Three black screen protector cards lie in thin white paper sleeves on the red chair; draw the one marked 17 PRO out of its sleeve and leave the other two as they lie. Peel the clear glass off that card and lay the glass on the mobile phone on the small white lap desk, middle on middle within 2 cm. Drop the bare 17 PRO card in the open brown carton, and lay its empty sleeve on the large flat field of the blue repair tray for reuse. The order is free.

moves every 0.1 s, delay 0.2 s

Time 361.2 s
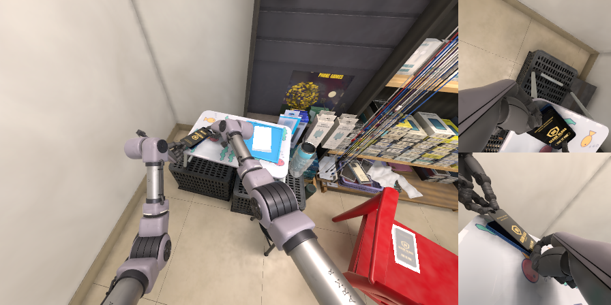C553 R482647385479596520432470567000t532578594i526610621m505540564r489538559l473536554e527594283 L444638366560527576525404514000t515457624i521447626m505448625r488457556l472460551e443633260 E497553

L497500497
Lt504469484m500513493
hold
L500500499
hold
Ri500500501
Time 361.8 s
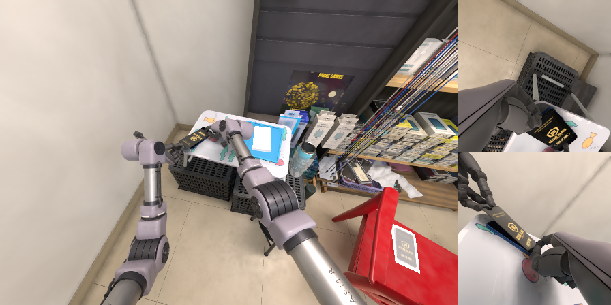C553 R482647385479596520432471567000t532578594i526609621m505540564r489538559l473536554e527593284 L443638364560527576525404514000t515457624i521447626m505448625r488457556l472460551e442633259 E497553

hold
R500499500
R501498501500502500500
R503498502500505500500i500501499
R505499503500508500500
R506500504501509500500
R506501506501509501500
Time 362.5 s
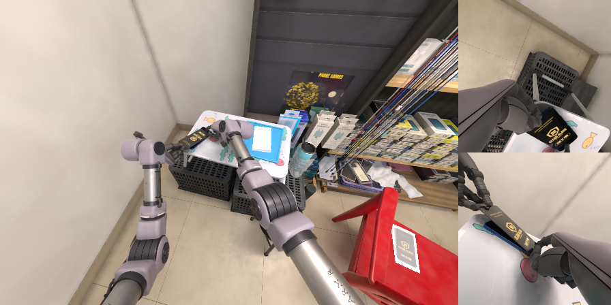C553 R483646386480596521435470570000t532578594i526609622m505540564r489538559l473536554e526598282 L443638364560527576525404514000t515457624i521447626m505448625r488457556l472460551e442633259 E497553

R505503506501507501500
R504504505 L500499501
R503505502 L500498501499500501500
R502505501 L501497501498500502500
R500504500 L501495501497500502500
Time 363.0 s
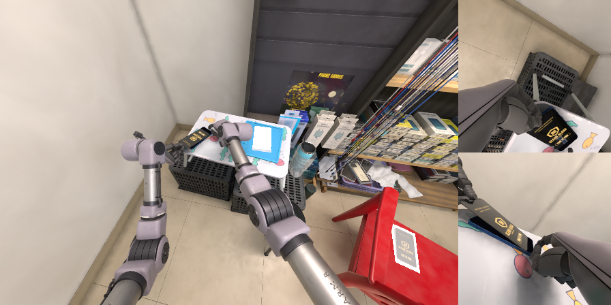C553 R486648388481595525443469576000t532578594i526610621m505540564r489538559l473536554e526599281 L443638364560527575525404515000t515457624i521447626m505448625r488457556l472460551e442633259 E497553

L501493501497500503500
L501492501497500503500
L502493501496500503500
L502493502496500503500
L501493502496500503500
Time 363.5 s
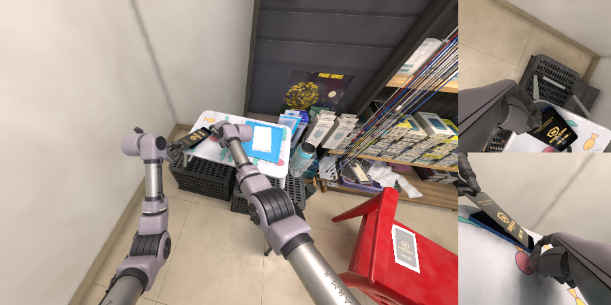C553 R486649389481595525443469576000t532578594i526610621m505540564r489538559l473536554e526599281 L444635365558533574529406519000t515457624i521447626m505448625r488457556l472460551e444630263 E497553

L501493502496500503500
L501493502496500503500
L502493502496500503500t506469484i498521490
L502494502497500503500
L501496501498500503500
